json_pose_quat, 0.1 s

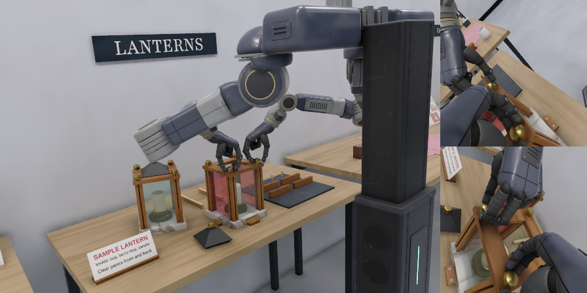R 437 -88 226, 0 -1 -100, 74 67 -1, 26, tips 14 26 125, 24 68 125, 5 68 126, -10 42 58, -22 41 52. L 441 44 225, 0 1 -100, 24 97 1, 24, tips 16 -28 124, 24 -67 125, 6 -67 125, -10 -42 57, -22 -42 53. Base. Camera -505 792 591, 78 -59 -23, -62 -78 -8
{"right": {"position": [0.437, -0.088, 0.226], "rotation": [0.002, 0.404, 0.915, -0.004], "gripper": 0.026, "thumb": [0.014, 0.026, 0.125], "index": [0.024, 0.068, 0.125], "middle": [0.005, 0.068, 0.126], "ring": [-0.010, 0.042, 0.058], "little": [-0.022, 0.041, 0.052]}, "left": {"position": [0.441, 0.044, 0.225], "rotation": [0.000, -0.120, -0.993, -0.003], "gripper": 0.024, "thumb": [0.016, -0.028, 0.124], "index": [0.024, -0.067, 0.125], "middle": [0.006, -0.067, 0.125], "ring": [-0.010, -0.042, 0.057], "little": [-0.022, -0.042, 0.053]}, "base": [0.000, 0.000, 0.000]}

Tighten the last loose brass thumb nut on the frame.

{"right": {"position": [0.438, -0.088, 0.227], "rotation": [0.000, 0.214, 0.977, -0.001], "gripper": 0.027, "thumb": [0.015, 0.025, 0.125], "middle": [0.006, 0.068, 0.126], "ring": [-0.010, 0.040, 0.062], "little": [-0.022, 0.039, 0.057]}, "left": {"position": [0.440, 0.044, 0.226], "rotation": [0.000, 0.066, -0.998, 0.000], "gripper": 0.026, "thumb": [0.016, -0.027, 0.124], "index": [0.024, -0.068, 0.125], "middle": [0.007, -0.068, 0.125], "ring": [-0.010, -0.040, 0.062], "little": [-0.021, -0.040, 0.056]}}
